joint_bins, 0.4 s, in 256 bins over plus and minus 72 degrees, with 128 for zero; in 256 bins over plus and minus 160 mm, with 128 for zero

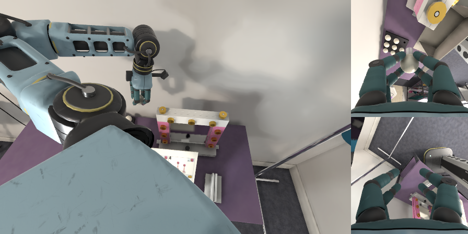R joints 68 57 -63 106 -99 101 50, 463 -260 1120, 0 0 -100, -100 9 0, 39, tips 18 -27 131, 19 28 131, -19 27 131, -19 -27 131. L joints 71 116 -81 135 -90 95 -89, 218 441 1103, -26 10 -96, -33 -94 -1, 13, tips 19 14 130, 19 -15 130, -19 -16 130, -19 16 131. Torso joints 852. Base. Head 52 56. Camera 95 57 1540, 34 44 -83, 79 -61 0

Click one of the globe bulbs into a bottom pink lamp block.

128 128 128 128 128 128 128 88 128 128 128 128 128 128 128 128 128 128 128 128 131 96 144 138 133 137 196 0 128 128 128 128 128 128 128 128 128 128 128 128 128 128 128 128 128 128
